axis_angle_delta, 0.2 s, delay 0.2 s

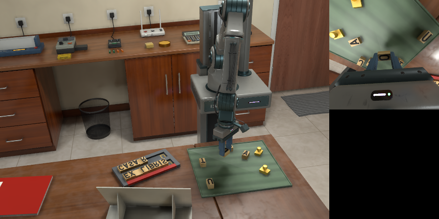R 489 -93 80, 0 0 -100, 64 -77 0, 35. Base. Camera 1617 -417 928, -87 7 -49, 11 99 -5

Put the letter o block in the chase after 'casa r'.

position: -2.7 -11.5 -0.1; rotation: -0.01 -0.01 1.00 27.7; gripper: 2.5
base: 0.0 0.0 0.0
